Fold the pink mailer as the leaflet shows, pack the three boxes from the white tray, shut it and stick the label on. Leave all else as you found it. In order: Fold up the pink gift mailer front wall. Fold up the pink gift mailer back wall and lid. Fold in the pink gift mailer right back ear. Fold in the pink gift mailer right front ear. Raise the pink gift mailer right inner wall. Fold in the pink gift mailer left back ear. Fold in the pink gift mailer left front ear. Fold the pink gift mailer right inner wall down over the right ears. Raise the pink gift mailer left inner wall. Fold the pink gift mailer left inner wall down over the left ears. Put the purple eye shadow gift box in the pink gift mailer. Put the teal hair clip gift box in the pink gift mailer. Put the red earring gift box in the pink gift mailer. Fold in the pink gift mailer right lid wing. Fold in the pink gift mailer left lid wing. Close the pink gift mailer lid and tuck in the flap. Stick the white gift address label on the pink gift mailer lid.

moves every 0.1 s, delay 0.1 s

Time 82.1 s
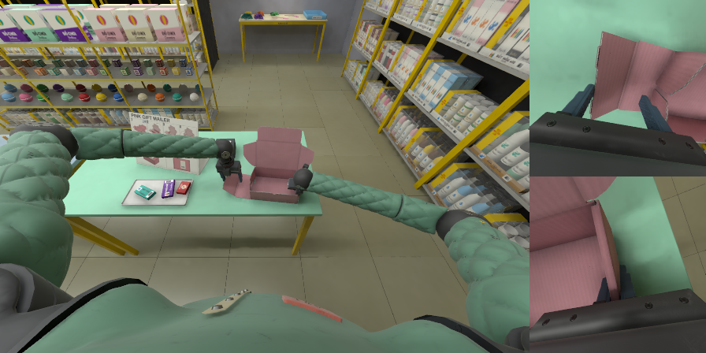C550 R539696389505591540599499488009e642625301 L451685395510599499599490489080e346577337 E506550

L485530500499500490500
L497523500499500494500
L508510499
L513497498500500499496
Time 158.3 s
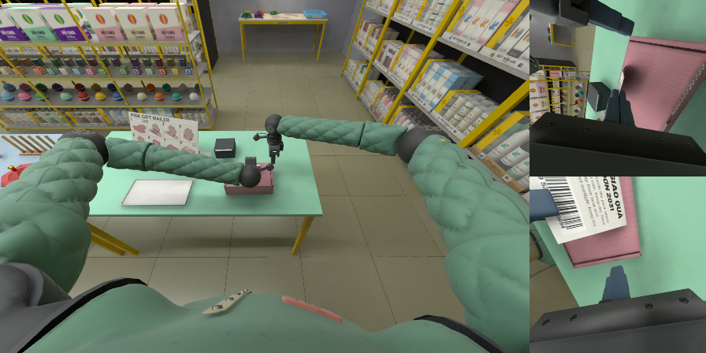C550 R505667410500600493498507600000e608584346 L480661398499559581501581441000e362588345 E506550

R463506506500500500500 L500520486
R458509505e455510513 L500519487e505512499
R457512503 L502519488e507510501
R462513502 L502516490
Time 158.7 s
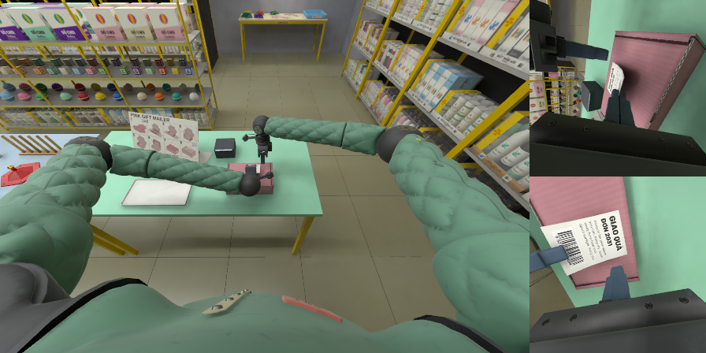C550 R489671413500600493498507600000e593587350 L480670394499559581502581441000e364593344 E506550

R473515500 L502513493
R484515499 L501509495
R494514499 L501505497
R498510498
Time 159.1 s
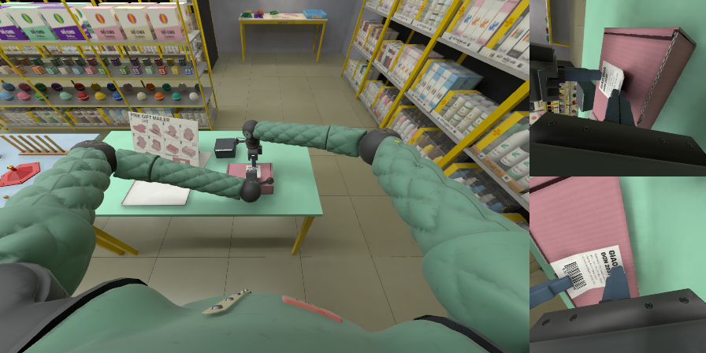C550 R481678413500600493498507600000e585591351 L481675392499559581501581441000e365596343 E506550

R501505499
L501498498500500500512
L501497497
L501497493500500500509
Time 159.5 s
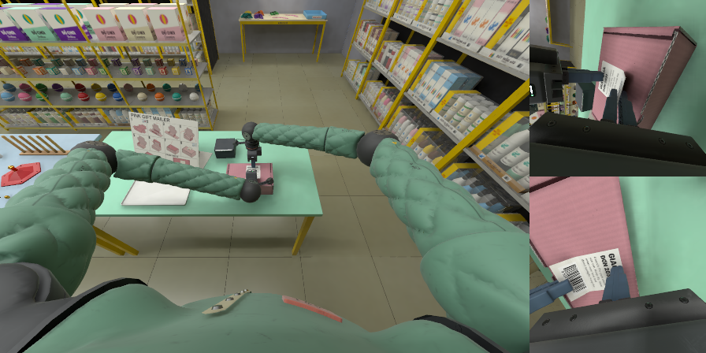C550 R480678413500600493498507600000e584592352 L481675392498559581501581441014e365596344 E506550

L501496482
L501497469e500506497
L501506462e502512496
L502515462e504517495
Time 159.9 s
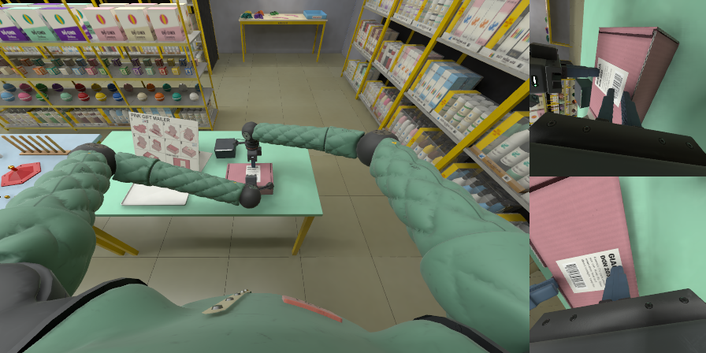C550 R480678414500600493498507600000e584592352 L481675382499559581502581441014e364599342 E506550

L502529479e507520495
R501503497 L501534502e509516498
R501503487 L500525509e507509500
R501503476 L500509504
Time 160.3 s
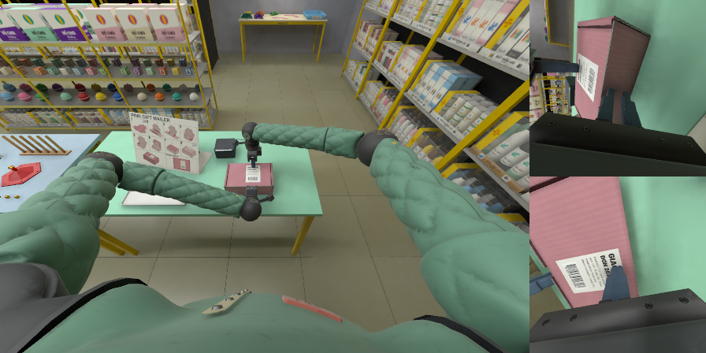C550 R481678412500600494498506600000e585592351 L481687378499559581502581441014e367605340 E506550

R502504466
R502504465e508506496
R502503465 L501500501
R501503466
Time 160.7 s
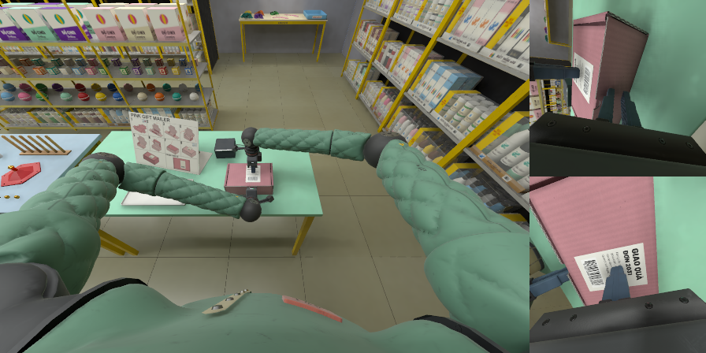C550 R481678401500600495498505600000e591592350 L481687378499559581501581441014e367605341 E506550

R501502467
R502502469
R502502478
R502498490499500500513
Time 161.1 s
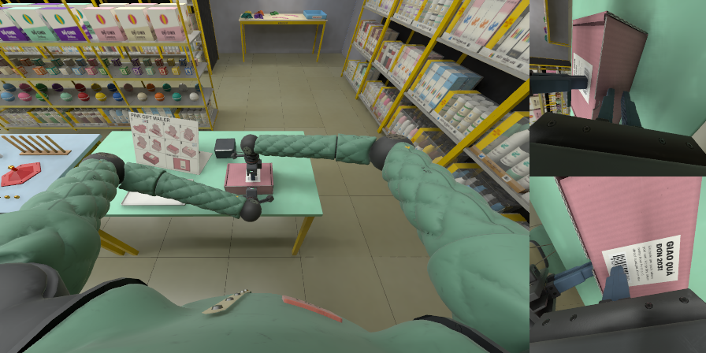C550 R481679390500600494498506600000e595594348 L481688378499559581501581441014e367605341 E506550

R506483500
R514467507500500500525e509483503 L500495499500500500504
R526462512e519477501 L494481491497500500500
R537468513501500500511 L485467485493500500515
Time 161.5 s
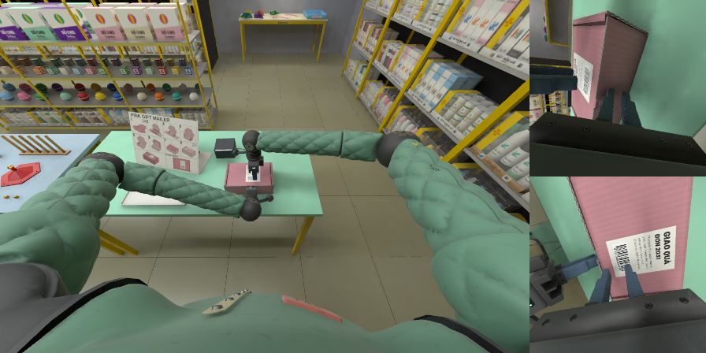C550 R486669392500600494498506600025e601587348 L480685377499560580502580440014e365604340 E506550

R543473514502500500500 L471462488488500500500
R541475514502500500512 L461468495484500500510e456458484
R542476515502500500500 L453471500482500500500e453453479
R542476515502500500512 L452472501481500500511e455453476
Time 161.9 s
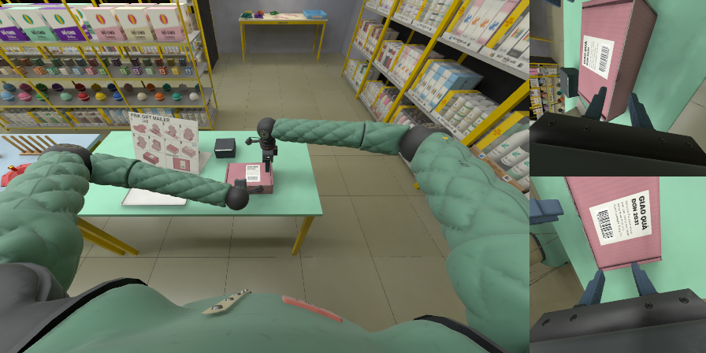C550 R503659399500600497498503600048e614580345 L465672375499575566502566425039e348588334 E506550

R543475515503500500500 L452471500481500500500e457455472
R540477513 L454470500481500499510e463458471
R526485508502500500500 L455470499481499499500
R511494502 L457472500482499500500
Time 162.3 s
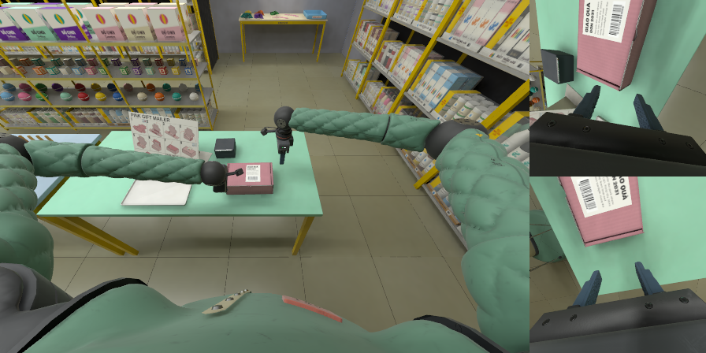C550 R518651404500600500498500600060e625575340 L446660375499590544502544410060e331570320 E506550

R501499498500500500500 L471481499488500500500
hold
hold
hold
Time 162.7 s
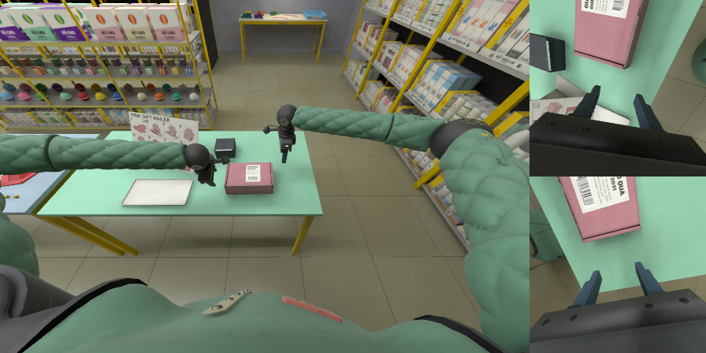C550 R518651404500600500498500600060e626575340 L439656376500594534502534406060e326565315 E506550

hold
hold
R500498498
R500498498
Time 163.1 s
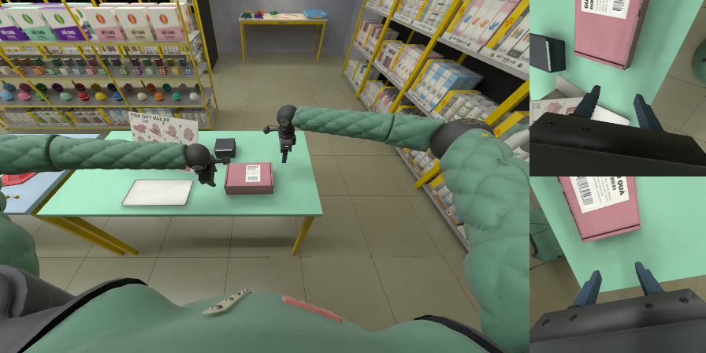C550 R518651404500600500498500600060e626575340 L439656375500594534502534406060e326565315 E506550

hold
hold
hold
hold
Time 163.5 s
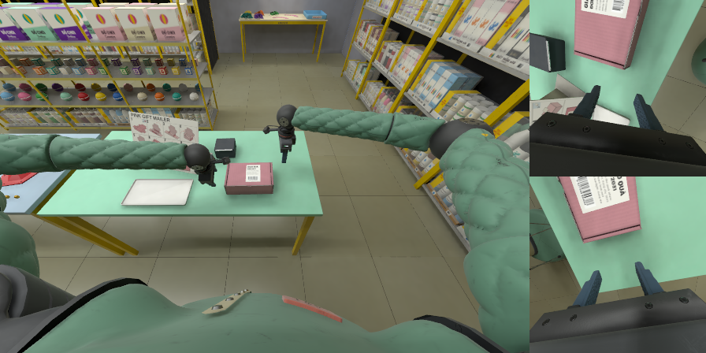C550 R518651404500600500498500600060e626575340 L439656375500594534502534406060e326566315 E506550

hold
hold
hold
hold
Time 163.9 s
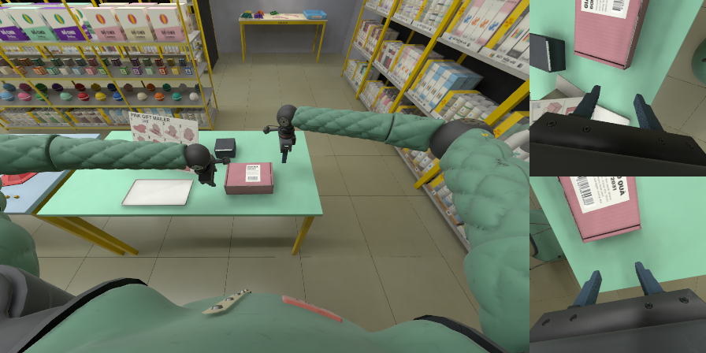C550 R518651404500600500498500600060e626575340 L439656375500594534502534406060e326566315 E506550

done
